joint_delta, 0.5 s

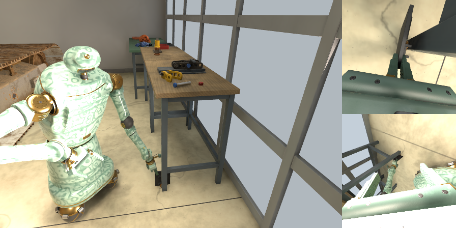R joints 73 85 -70 143 -114 45 68, 445 -198 623, 20 60 -77, -37 -68 -63, 100. L joints 33 8 -1 29 -13 -20 64, 436 370 137, 28 23 -93, 66 -75 2, 8. Torso joints 20. Base. Camera 1132 -686 1281, -43 79 -44, 87 49 2

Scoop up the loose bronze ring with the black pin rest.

L505494506497481500511493
